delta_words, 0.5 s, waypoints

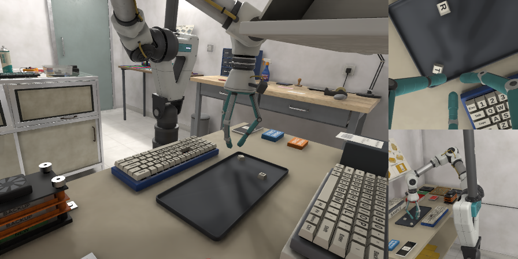R 127 242 612, 0 100 0, -100 0 7, 24, tips 0 -19 199, 16 9 200, -16 9 200. Base. Camera 300, 2 33 95, 100 -7 0

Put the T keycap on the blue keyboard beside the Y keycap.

R right 32 down 25 away 3 cw 29 close 1t500500500i500500500m500500500 B500500500
